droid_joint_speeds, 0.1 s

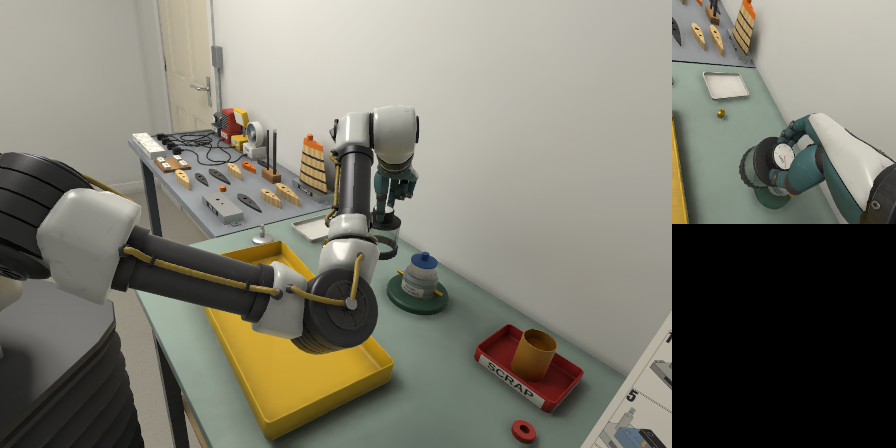R joints 33 58 102 55 -90 14, 503 -496 202, -1 0 -100, 100 -9 -1, 37, tips 15 21 124, 24 72 125, 7 73 125, -10 40 59, -21 39 53. Torso joints 319. Base. Camera -242 -536 552, 87 16 -47, 22 -97 8

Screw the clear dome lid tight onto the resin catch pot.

[0.82, -0.12, -1.08, 0.13, -0.23, -1.38, 0.77, 0.000, 0.000, 0.000, 0.000, 0.000, 0.000, 0.000, 0.000, 0.000, 0.000, 0.000, 0.000, 0.000, 0.000, 0.000, 0.000, 0.000, 0.000, 0.00]
